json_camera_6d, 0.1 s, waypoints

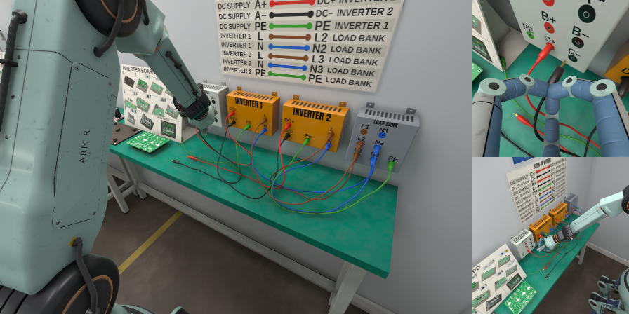R -117 -136 848, 0 5 100, 88 47 -2, 0, tips 0 -10 133, 5 2 131, -7 7 133. Camera 519, -6 -81 -58
{"arm": {"position": [-0.117, -0.136, 0.848], "rotation": [0.468, -0.883, 0.047, 0.884, 0.467, -0.020], "gripper": 0.000, "thumb": [0.000, -0.010, 0.133], "index": [0.005, 0.002, 0.131], "middle": [-0.007, 0.007, 0.133]}}

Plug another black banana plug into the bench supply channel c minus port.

{"arm": {"position": [-0.107, -0.131, 0.865], "rotation": [0.516, -0.855, 0.047, 0.856, 0.514, -0.049], "gripper": 0.000, "thumb": [0.000, 0.000, 0.126], "index": [-0.005, -0.003, 0.123], "middle": [0.005, -0.003, 0.122]}}
